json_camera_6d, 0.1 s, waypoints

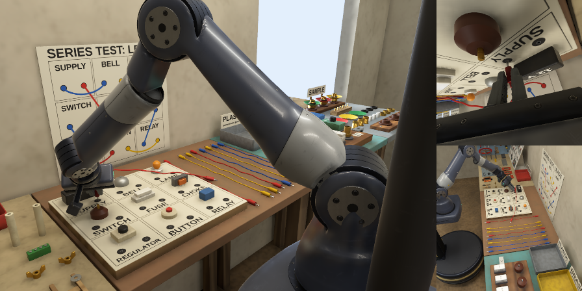R -319 118 863, -16 42 89, -97 10 -22, 10. Base. Camera 467, 0 -94 -34
{"arm": {"position": [-0.319, 0.118, 0.863], "rotation": [0.182, 0.900, -0.396, -0.970, 0.099, -0.221], "gripper": 0.010}, "base": [0.000, 0.000, 0.000]}

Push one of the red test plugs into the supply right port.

{"arm": {"position": [-0.319, 0.124, 0.865], "rotation": [0.182, 0.900, -0.396, -0.970, 0.098, -0.221], "gripper": 0.000}, "base": [0.000, 0.001, -0.001]}
